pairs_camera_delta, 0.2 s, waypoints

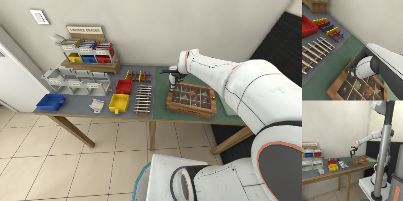R 134 -87 726, 0 66 75, -1 -75 66, 0, tips 20 55 177, 24 71 178, 9 62 99, -14 58 88, -30 56 80. Base. Camera 614, 0 -64 -77

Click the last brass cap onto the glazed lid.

position x=+1 y=-1 z=-4 rotation rx=-0.3 ry=+0.1 rz=-0.1 thumb thumb_x=+1 thumb_y=+2 thumb_z=-1 index index_x=+0 index_y=+3 index_z=-1 middle middle_x=+0 middle_y=+0 middle_z=+4 ring ring_x=+0 ring_y=+0 ring_z=+3 little little_x=+0 little_y=+0 little_z=+2 | base forward=+0 left=+0 turn_left=+0.0
